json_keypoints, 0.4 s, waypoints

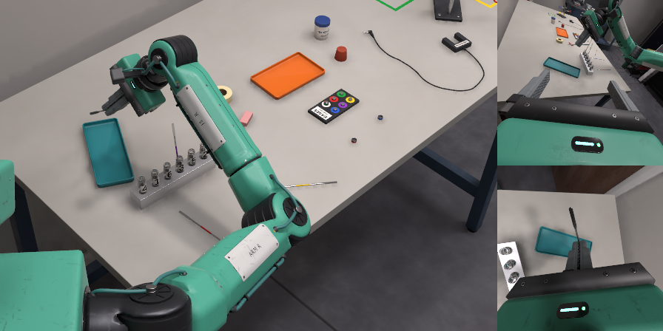R 702 -159 165, 19 63 -76, 67 48 57, 2. L 606 130 226, 26 -93 -27, -93 -31 17, 110. Camera -580 -295 1275, 70 -8 -71, -8 -100 3
{"right": {"points": [679.5, -234.3, 255.4, 694.8, -164.3, 158.4, 709.4, -153.7, 170.9]}, "left": {"points": [574.7, 241.5, 258.5, 545.1, 109.9, 237.4, 666.6, 150.4, 215.2]}}

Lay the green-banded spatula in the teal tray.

{"right": {"points": [698.2, -204.7, 232.4, 708.2, -159.8, 121.1, 716.2, -143.6, 130.1]}, "left": {"points": [574.5, 241.5, 258.5, 545.0, 110.0, 237.4, 666.6, 150.4, 215.3]}}
